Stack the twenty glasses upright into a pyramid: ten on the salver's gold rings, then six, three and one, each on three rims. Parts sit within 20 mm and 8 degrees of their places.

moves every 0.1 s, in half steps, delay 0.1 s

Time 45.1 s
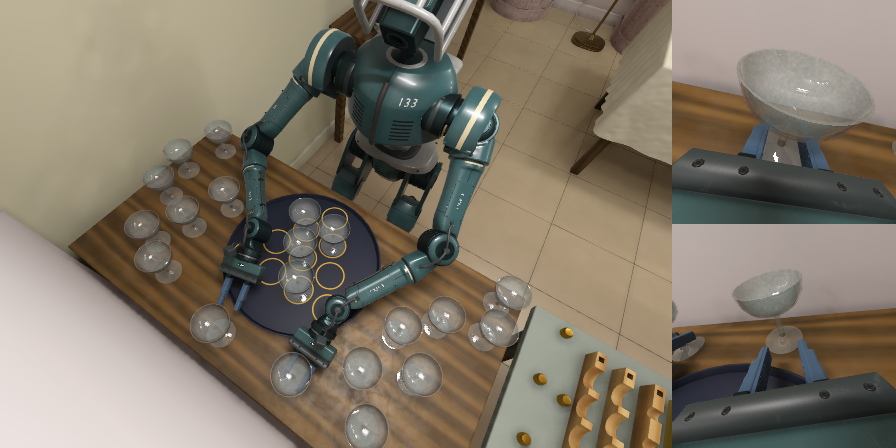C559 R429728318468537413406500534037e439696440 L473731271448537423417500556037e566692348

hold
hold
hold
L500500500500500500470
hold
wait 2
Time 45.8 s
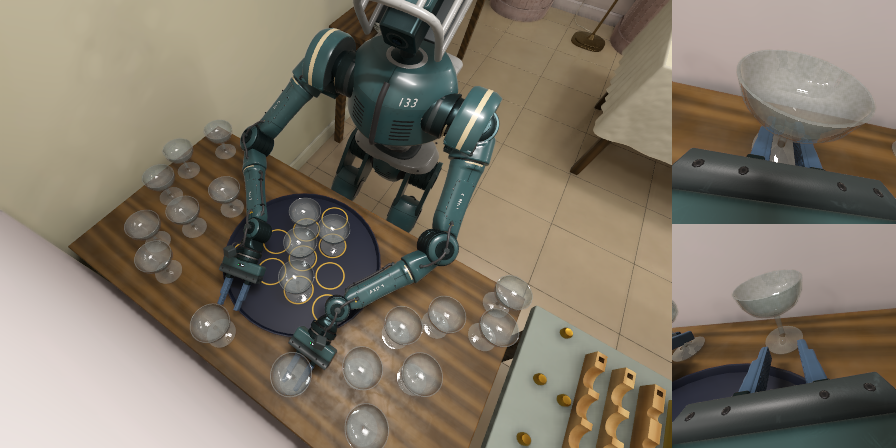C559 R429728318468537413406500534037e439696440 L473731271448537423417500556020e566692348

hold
L500500500500500500496
L500498500
L500488500
L499476503500500500504
L502468522501504502500
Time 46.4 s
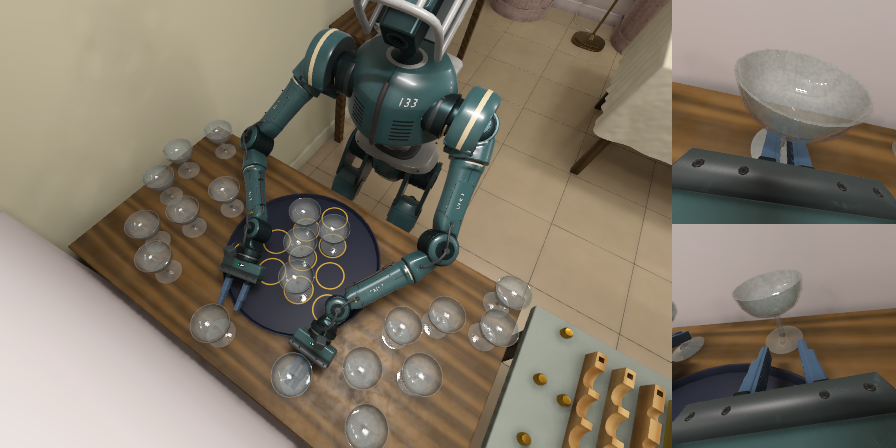C559 R429728318468537413406500534037e439696440 L473730271448537423417500556009e566692348

L509466547498510501500
L522468567498518501500
L535470580500524500500
L546480582500526500500
L550486584500528500500
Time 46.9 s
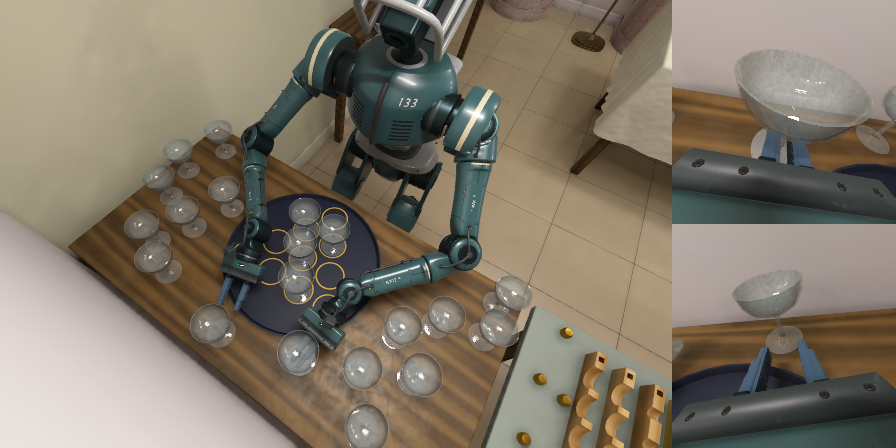C559 R429728318468537413406500534037e439696440 L478722285439537430424500565009e583691344

L554492584500528500500
L553496582500530500500
L553500582500530500500
L552504581500530500500
L542512568500526500500
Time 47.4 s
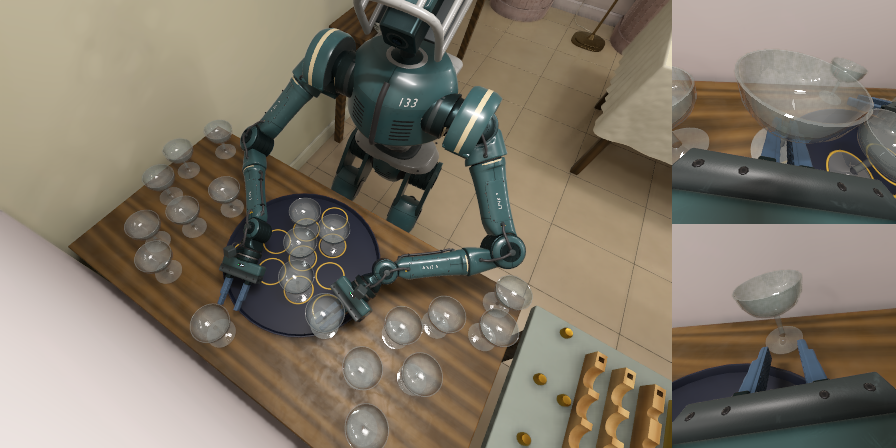C559 R429728318468537413406500534037e439696440 L492719307423537447444500583009e608687345

L525520550500520500500
L507520526500512500500
L497512507
L496506501
hold
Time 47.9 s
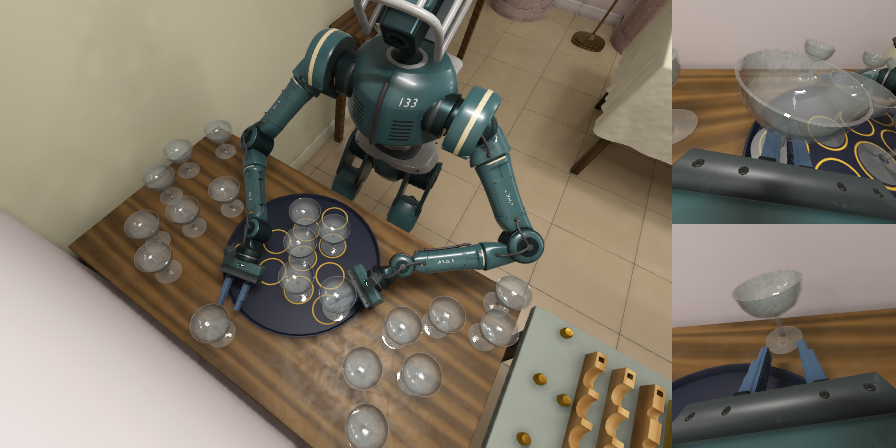C559 R429728318468537413406500534037e439696440 L497723318416537460457500590009e617686348

hold
hold
R489508469 L487510499
R479514435 L476520499502500499500
R477512420 L474526500
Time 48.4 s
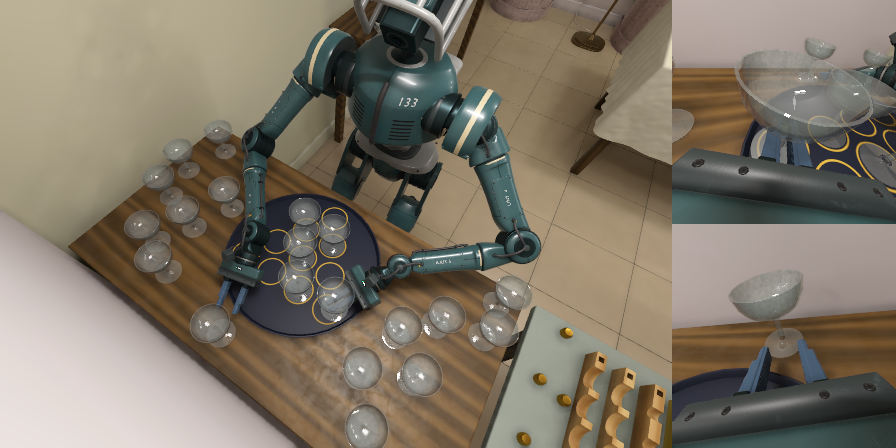C559 R428729314468537413406500534037e440695437 L496725318416537460457500590009e615687348

R476508427 L481524500
R483502449 L489518502
R491500475 L494512502
R496500491
L500502500
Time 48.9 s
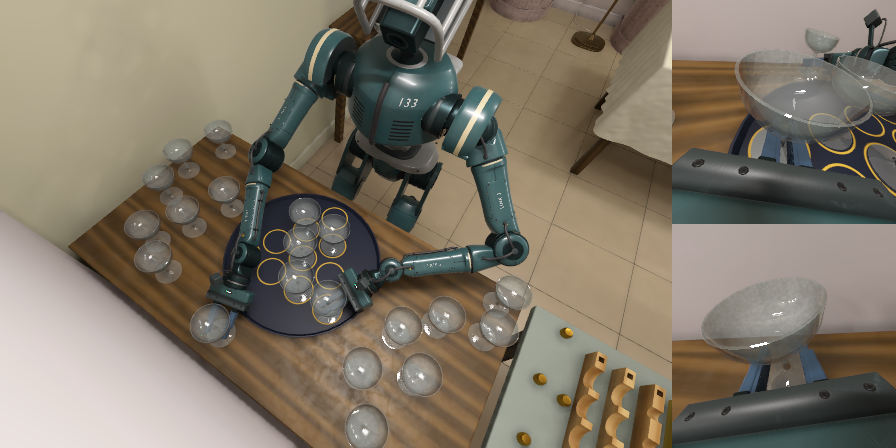C559 R423731300468537413406500534037e449689420 L492730318416537460457500590009e611691348

hold
hold
R498502501500500500470 L500502500502500499528
hold
hold
hold
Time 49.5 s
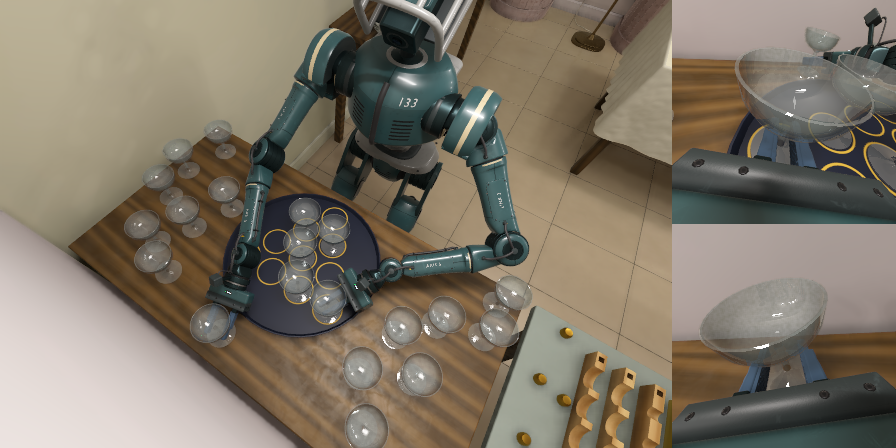C559 R423731300468537413406500534037e450689419 L492730318417538460457499590020e610691348

hold
hold
L500500500
hold
R500498500500500500497
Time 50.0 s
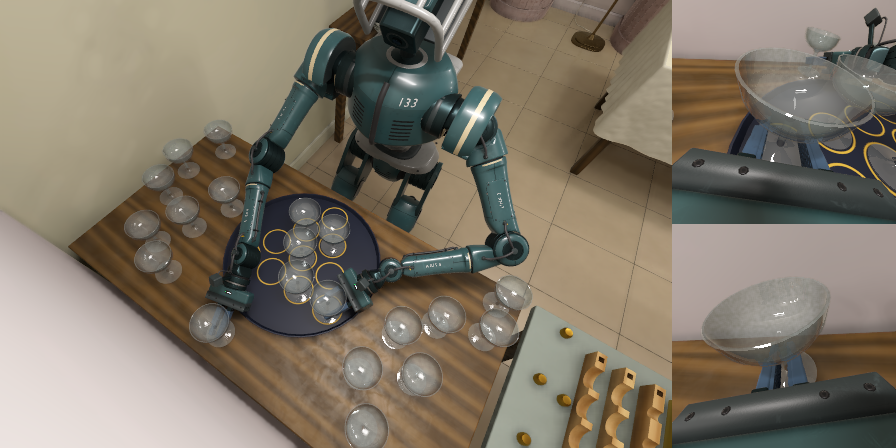C559 R423731300468537413406500534009e450689419 L492730318417538460457499590037e610691348

hold
R500498500500500500497 L503500501
R500492500 L517496508498500501500
R501486502 L534492516498498501500
R505476508498498501500 L550490522498492501500e547506529
R510472520500494500500 L559490521498484501500
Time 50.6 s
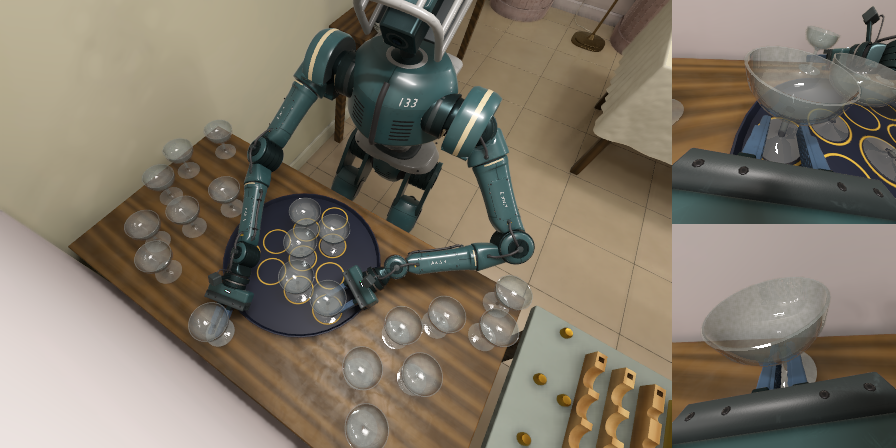C559 R423729300468537413406500534009e448688420 L497729320417537459456500590037e614690349

R515472533500490500500 L559494517500474500500
R521472544500488500500 L550496511500466500500
R525478550500486500500 L544498505500464500500
R525482553500484500500e457500559 L542498502500462500500
R525488553500484500500 L540498503500462500500
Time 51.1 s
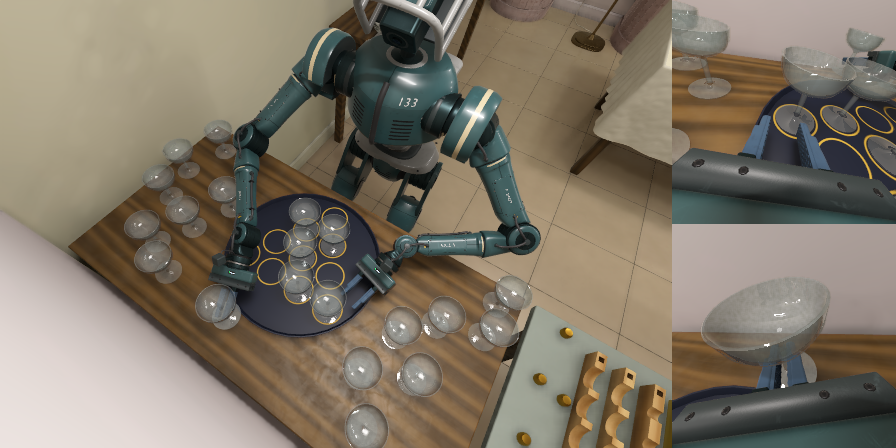C559 R428722311477537410403500524009e437687432 L511727323431537438433500574037e623695359

R525490553500486500500 L538500504500462500500
R525492553500486500500 L537500502500462500500
R525494553500484500500 L539500501500462500500
R525496553500484500500 L537500502498464501500
R526496555500484500500 L537500502498464501500
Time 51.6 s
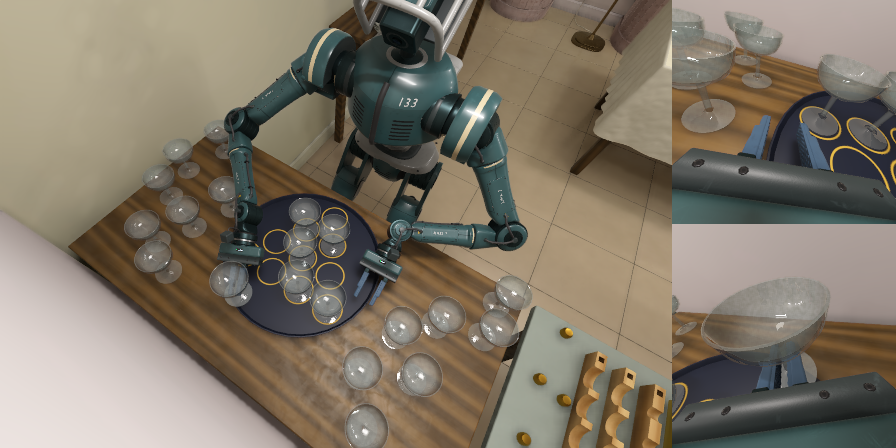C559 R435720325490537408401500511009e428686447 L522727324456537418412500547037e621703366

R526496555500484500500 L539500501500462500500
R526498555500484500500 L539500501500462500500
R528500554499484498500 L539500501500462500500
R528502554500484500500 L538500499500464500500
R528506551500484500500 L538502497500464500500
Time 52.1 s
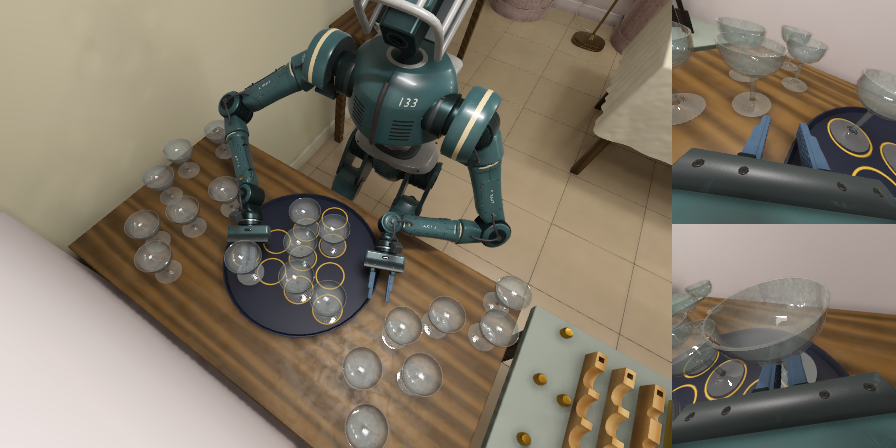C559 R442719340503537407400500496009e422682461 L532727324487537408401500514037e615710373

R530510547500482500500 L539504491500464500500
R529516534500486500500 L534504483500470500500
R524516518500490500500 L526506474500478500500
R516514506 L516506473500488500500
R506508498 L505504482
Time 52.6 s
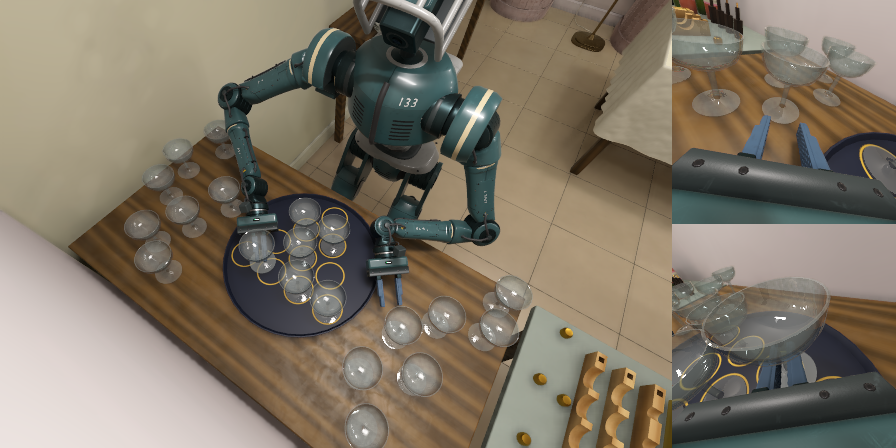C559 R449722349515537408401500484009e421680468 L541728320511537408401500488037e610714376

R502504496 L501502490
hold
hold
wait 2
R511510491 L507504467
R521520481 L511510433
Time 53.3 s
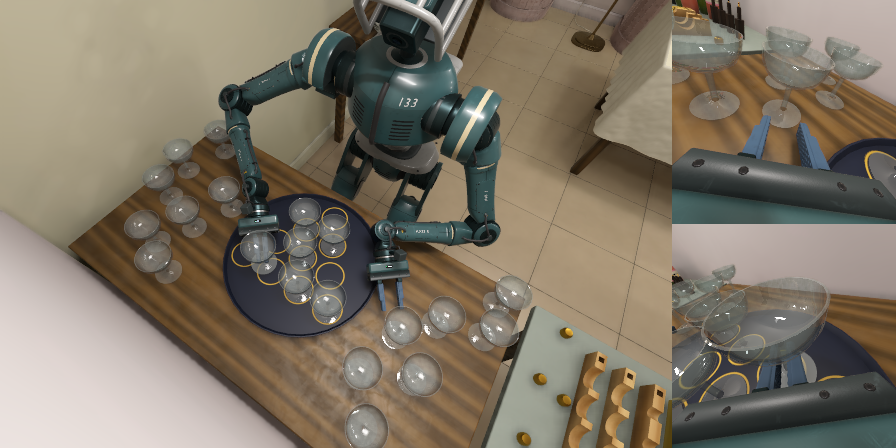C559 R450723348515537408401500484009e421681468 L541729318512537408401500487037e609714375

R525524479 L514512415
R516522485 L514508422
R509518492 L510500446
R505512497 L503500472
R502506499 L501500490
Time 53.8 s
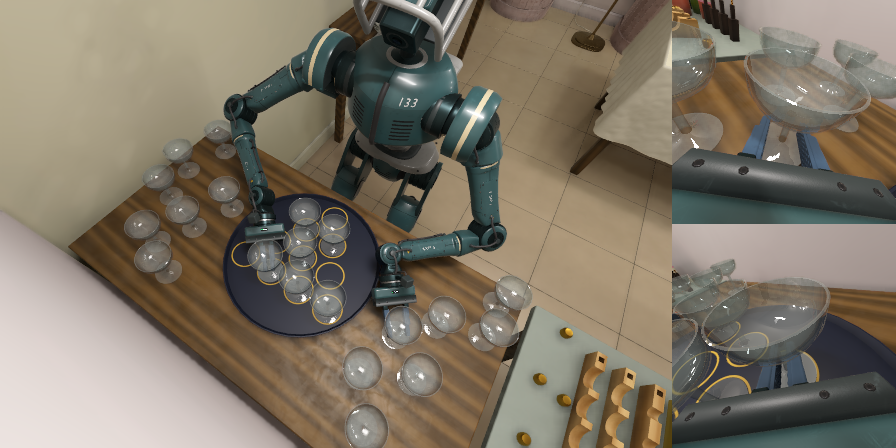C559 R454729344515537408401500484009e425687464 L544731300512537408401500487037e611710369

hold
hold
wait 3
L499500503
hold
hold
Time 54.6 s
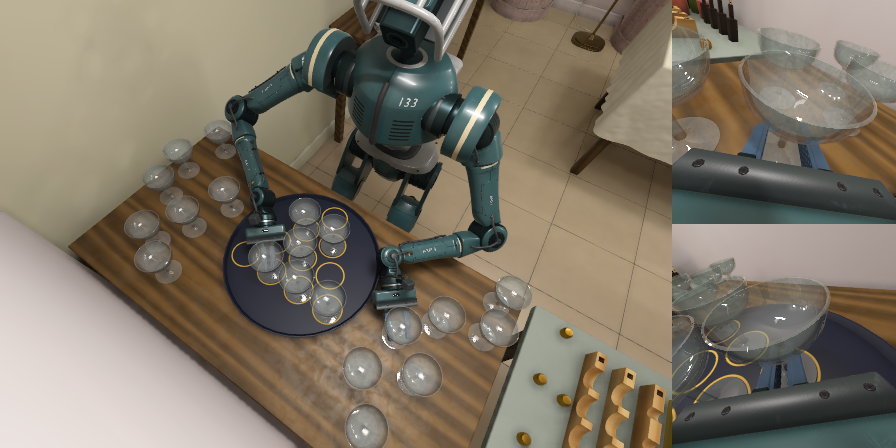C559 R455730344515537408401500484009e425688464 L544731299511537408401500488037e611709368

hold
R500500500500500500529 L500500500500500500470
hold
hold
hold
hold
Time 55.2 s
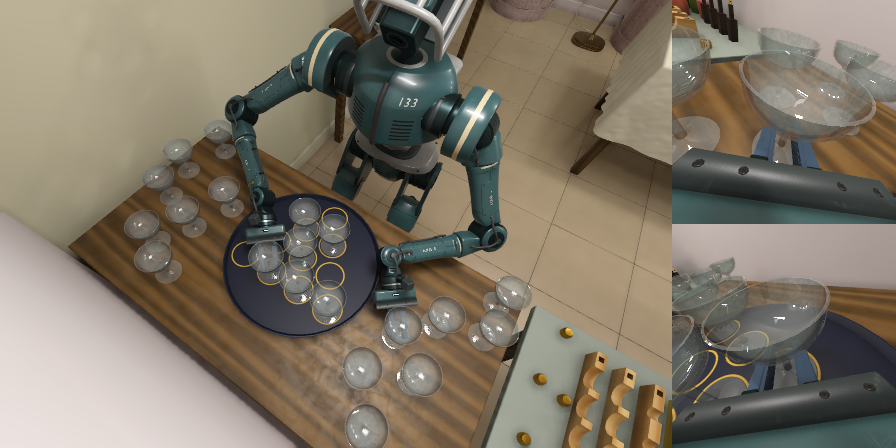C559 R455730344515537408401500484029e425688464 L544731299511537408401500488016e611709368

hold
R498498508 L500494500
R495496525 L498482501500500500497
R489496543500504500500 L492472505500506500497
R481498555500510500500 L484468515500518500497
